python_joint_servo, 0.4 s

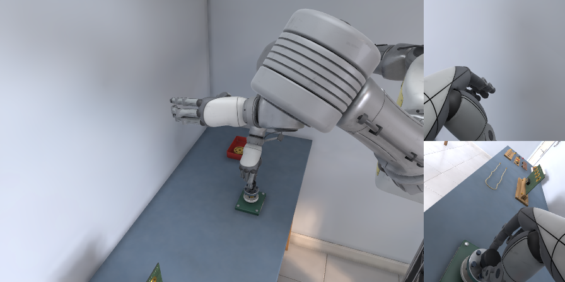R joints 74 39 -110 85 -47 24 106, 519 -16 108, 0 -1 -100, -13 99 -1, 14, tips 15 30 134, 19 73 135, 7 48 68, -11 47 60. L joints -41 136 55 143 -149 76 16, 550 253 571, 85 -47 -24, -49 -87 -4, 104, tips 9 10 133, 25 -112 135, 7 -113 135, -11 -113 131. Torso joints 892. Base. Camera 118 831 936, 47 -68 -56, -84 -55 -3
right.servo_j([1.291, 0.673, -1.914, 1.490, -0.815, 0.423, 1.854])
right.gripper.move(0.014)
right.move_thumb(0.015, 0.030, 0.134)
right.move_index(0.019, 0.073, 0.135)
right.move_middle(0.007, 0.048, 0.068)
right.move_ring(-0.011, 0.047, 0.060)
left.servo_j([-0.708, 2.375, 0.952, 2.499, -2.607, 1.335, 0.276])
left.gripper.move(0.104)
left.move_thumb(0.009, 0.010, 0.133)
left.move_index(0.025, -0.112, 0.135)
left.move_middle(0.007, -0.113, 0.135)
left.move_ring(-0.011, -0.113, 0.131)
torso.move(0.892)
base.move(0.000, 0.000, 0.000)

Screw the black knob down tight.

right.servo_j([1.617, 0.506, -2.461, 1.857, -0.310, -0.552, 2.395])
right.gripper.move(0.000)
right.move_thumb(0.022, 0.069, 0.117)
right.move_index(0.022, 0.036, 0.118)
left.servo_j([-0.711, 2.373, 0.956, 2.501, -2.607, 1.338, 0.274])
base.move(0.000, 0.000, -0.001)
